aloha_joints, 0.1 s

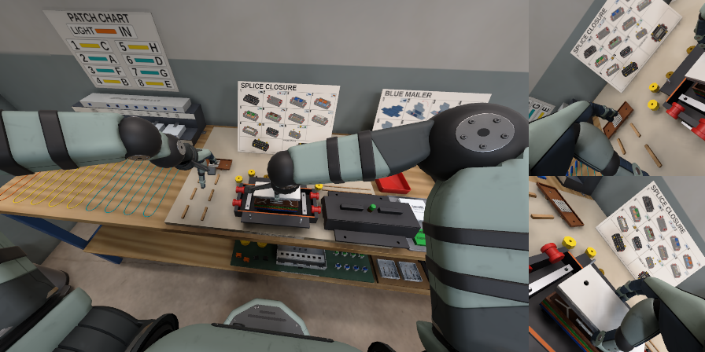R joints 127 4 64 109 65 9 13, 481 2 113, 0 -1 -100, 100 0 0, 53, tips 13 6 105, 20 72 105, 6 72 105, -8 36 47. L joints 153 40 35 125 48 4 -17, 483 222 171, 1 0 -100, -100 1 -1, 81, tips 12 10 103, 20 -89 104, 6 -90 105, -8 -34 55. Torso joints 672. Base. Head 6 49. Camera 132 10 582, 65 7 -75, 10 -99 0
[2.677, 0.702, 0.616, 2.184, 0.840, 0.062, -0.288, 1.00, 0.012, 0.010, 0.103, 0.020, -0.089, 0.104, 0.006, -0.090, 0.105, -0.008, -0.034, 0.055, 2.213, 0.066, 1.112, 1.909, 1.139, 0.151, 0.236, 0.66, 0.013, 0.006, 0.105, 0.020, 0.072, 0.105, 0.006, 0.072, 0.105, -0.008, 0.036, 0.047, 0.672, 0.000, 0.000, 0.000, 0.103, 0.851]

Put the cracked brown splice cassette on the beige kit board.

[2.678, 0.702, 0.616, 2.185, 0.841, 0.062, -0.288, 1.00, 0.012, 0.003, 0.105, 0.020, -0.087, 0.105, 0.006, -0.088, 0.105, -0.008, -0.034, 0.055, 2.225, 0.073, 1.117, 1.911, 1.141, 0.140, 0.230, 0.48, 0.014, 0.021, 0.103, 0.019, 0.064, 0.105, 0.005, 0.065, 0.104, -0.008, 0.036, 0.047, 0.672, 0.000, 0.000, 0.000, 0.103, 0.851]
